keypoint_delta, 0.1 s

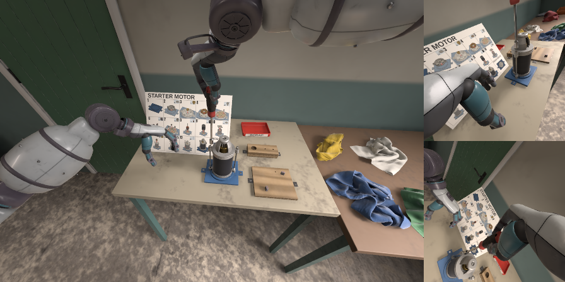R -2 227 442, 15 98 12, -47 -4 88, 11, tips 23 37 152, 25 82 155, 9 55 79. L -198 484 432, 23 95 -20, -66 0 -75, 84, tips 22 -6 153, 33 -110 155, 9 -110 154. Base. Camera 610, 0 69 73, 100 0 0

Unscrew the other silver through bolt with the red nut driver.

R490500508500498492528499477t506541482i506458481m500500501 L499500499497499497503499503t500500500i500500500m500500500 B500500500
